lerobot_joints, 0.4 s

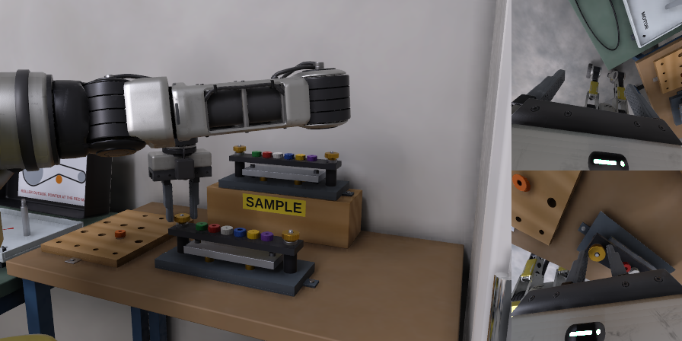R joints 70 102 -71 141 -88 86 37, 245 -349 80, 0 0 -100, 3 -100 0, 36. L joints 121 46 -94 112 -63 99 -113, 367 168 244, 0 0 -100, 0 -100 0, 110. Torso joints 399. Base. Camera -610 -180 347, 92 -35 -21, -35 -94 0
{"right_j1.pos": 69.8, "right_j2.pos": 102.3, "right_j3.pos": -71.5, "right_j4.pos": 141.2, "right_j5.pos": -88.3, "right_j6.pos": 85.7, "right_j7.pos": 37.5, "right_grip.pos": 33, "left_j1.pos": 121.0, "left_j2.pos": 46.0, "left_j3.pos": -94.1, "left_j4.pos": 111.7, "left_j5.pos": -63.1, "left_j6.pos": 98.7, "left_j7.pos": -112.9, "left_grip.pos": 100, "t1.pos": 399.0, "forward.pos": 0.0, "left.pos": 0.0, "turn_left.pos": 0.0}

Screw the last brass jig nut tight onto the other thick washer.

{"right_j1.pos": 67.8, "right_j2.pos": 102.2, "right_j3.pos": -69.6, "right_j4.pos": 140.9, "right_j5.pos": -88.0, "right_j6.pos": 85.5, "right_j7.pos": -18.2, "right_grip.pos": 33, "left_j1.pos": 121.0, "left_j2.pos": 45.9, "left_j3.pos": -94.1, "left_j4.pos": 111.6, "left_j5.pos": -63.1, "left_j6.pos": 98.8, "left_j7.pos": -112.9, "left_grip.pos": 100, "t1.pos": 399.0, "forward.pos": 0.0, "left.pos": 0.0, "turn_left.pos": 0.0}
